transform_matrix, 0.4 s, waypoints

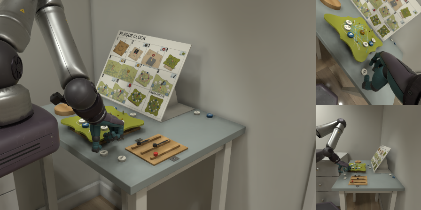R 350 -9 25, 0 0 -100, 98 21 0, 20, tips 16 23 106, 17 72 108, 7 44 74, -10 40 66, -21 39 60. Base. Camera -263 -646 507, 75 55 -37, 59 -81 2
matrix: -0.214 0.977 0.004 0.350 0.977 0.214 0.002 -0.009 0.001 0.004 -1.000 0.025; gripper: 0.020; thumb: 0.016 0.023 0.106; index: 0.017 0.072 0.108; middle: 0.007 0.044 0.074; ring: -0.010 0.040 0.066; little: -0.021 0.039 0.060
base: 0.000 0.000 0.000

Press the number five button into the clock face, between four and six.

matrix: -0.200 0.980 0.007 0.349 0.980 0.200 -0.004 -0.009 -0.005 0.007 -1.000 0.023; gripper: 0.021; thumb: 0.017 0.023 0.106; index: 0.016 0.072 0.108
